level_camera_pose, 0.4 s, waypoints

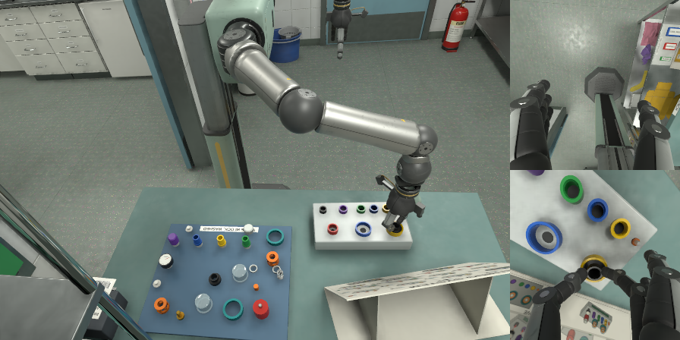R 310 864 586, -1 100 1, 81 1 58, 20, tips 0 -20 145, 23 79 145, 0 17 146, -23 79 145. L 255 651 1288, 0 100 0, -14 0 -99, 126, tips 0 76 145, 23 -74 147, 0 -74 147, -23 -74 147. Base. Camera 945, -9 71 70, 99 12 0
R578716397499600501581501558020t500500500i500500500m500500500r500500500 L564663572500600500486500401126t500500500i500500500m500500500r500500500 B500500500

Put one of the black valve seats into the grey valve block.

R578716397499600501581500559020t500499500i500501500m500501500r500501500
